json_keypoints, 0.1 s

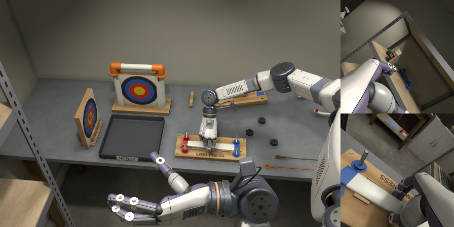R 535 -305 856, 2 1 -100, -25 97 1, 29, tips 15 23 124, 24 68 125, 7 67 126, -10 43 56, -22 42 51. L 498 404 1553, 96 -26 9, -26 -97 0, 96, tips 15 12 123, 21 -106 124, 4 -106 125, -13 -107 122, -28 -104 102. Base. Camera 279 735 2091, 28 -66 -70, -93 -36 -4
{"right": {"points": [532.9, -306.3, 975.5, 540.9, -328.9, 855.3, 528.6, -281.1, 855.7], "thumb": [15.0, 23.1, 124.2], "index": [23.6, 67.5, 124.9], "middle": [6.5, 67.2, 125.6], "ring": [-10.0, 43.0, 56.0], "little": [-21.8, 41.6, 51.3]}, "left": {"points": [382.5, 434.8, 1542.7, 483.1, 348.0, 1553.4, 513.0, 460.1, 1553.0], "thumb": [15.0, 12.0, 123.1], "index": [21.1, -105.6, 124.2], "middle": [3.9, -106.2, 125.3], "ring": [-12.6, -106.9, 121.5], "little": [-28.1, -104.4, 102.2]}, "base": [0.0, 0.0, 0.000]}

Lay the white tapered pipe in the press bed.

{"right": {"points": [533.0, -306.8, 977.6, 541.0, -329.9, 857.4, 528.7, -281.1, 857.8], "thumb": [15.0, 21.0, 124.3], "index": [23.6, 69.6, 124.9], "middle": [6.5, 69.2, 125.6], "ring": [-10.3, 42.5, 56.0], "little": [-21.4, 41.6, 51.2]}, "left": {"points": [382.4, 434.9, 1542.4, 482.9, 348.1, 1553.1, 512.8, 460.2, 1552.7]}, "base": [-0.1, 0.0, 0.000]}
